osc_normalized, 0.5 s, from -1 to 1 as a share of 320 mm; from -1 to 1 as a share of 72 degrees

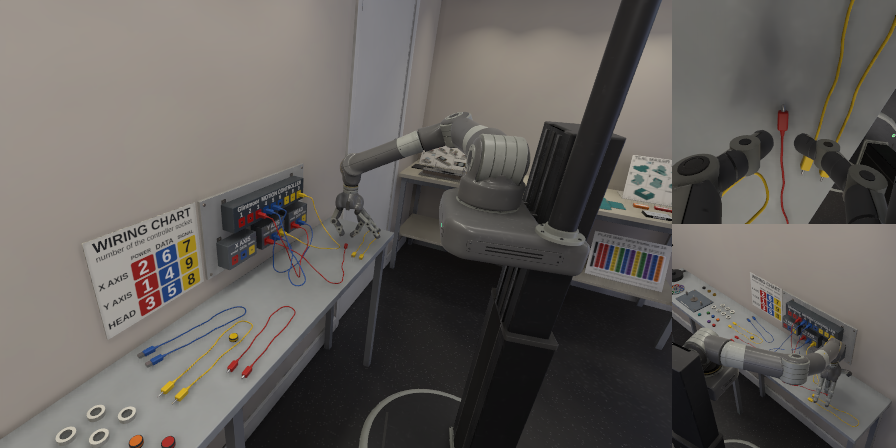R 480 -403 894, 0 0 -100, -100 -8 0, 20, tips 0 -23 176, 30 123 158, 0 21 178, -30 124 157. Base. Camera 250 907 1523, 19 -89 -41, -97 -23 6

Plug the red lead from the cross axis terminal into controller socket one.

[0.002, 0.000, -0.113, 0.002, 0.001, 0.012, 0.73, 0.000, 0.000, 0.000, 0.000, 0.000, 0.000, 0.000, 0.000, 0.000, 0.000, 0.000, 0.000, 0.000, 0.000, 0.000]
